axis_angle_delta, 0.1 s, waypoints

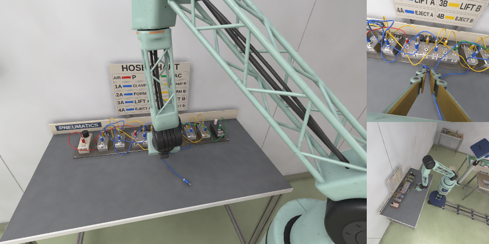R 339 -611 68, -1 -66 -76, -100 2 0, 12. Base. Camera 434 107 721, -23 -80 -56, -97 25 5

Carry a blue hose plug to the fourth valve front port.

position: 0.9 1.3 1.0; rotation: 0.69 0.67 -0.27 0.3; gripper: 0.0
base: 0.0 0.1 0.0
